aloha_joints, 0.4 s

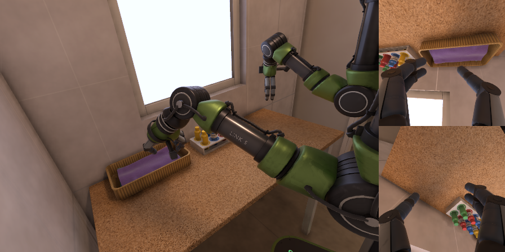R joints 24 -10 134 -28 -94 -143, 356 -400 203, 0 0 -100, -33 95 0, 89, tips 0 -54 146, 12 52 147, -12 53 147. L joints -5 -5 120 -17 -66 -113, 558 159 192, 44 -38 -82, 65 76 0, 60, tips 0 39 146, 12 -38 147, -12 -38 147. Torso joints 700. Base. Camera 189 519 517, 52 -72 -45, -84 -53 -13
[-0.093, -0.079, 2.086, -0.297, -1.158, -1.964, 0.48, 0.000, 0.039, 0.146, 0.012, -0.038, 0.147, -0.012, -0.038, 0.147, 0.417, -0.178, 2.344, -0.492, -1.638, -2.488, 0.71, 0.000, -0.054, 0.146, 0.012, 0.052, 0.147, -0.012, 0.053, 0.147, 0.700, 0.000, 0.000, 0.000]

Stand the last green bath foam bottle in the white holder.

done
